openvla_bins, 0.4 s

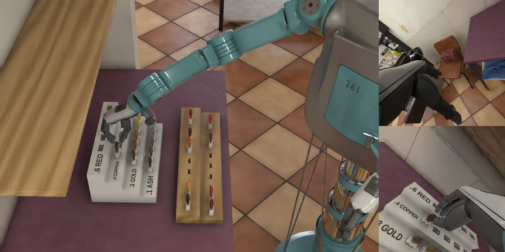R -221 37 1566, -8 74 67, -100 -10 -1, 11, tips 15 34 124, 25 59 126, 7 60 125. L 394 225 1205, 0 74 67, 72 -47 51, 96, tips 15 12 123, 21 -106 124, 4 -106 125. Base. Camera 1247, 0 -74 -67

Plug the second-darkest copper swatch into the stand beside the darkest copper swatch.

188 105 139 128 128 126 48 128 127 128 128 129 128 128 129 128 128 128 128 128 128 128 255 128 128 128 128 128 128 128 128 128 128 128 128
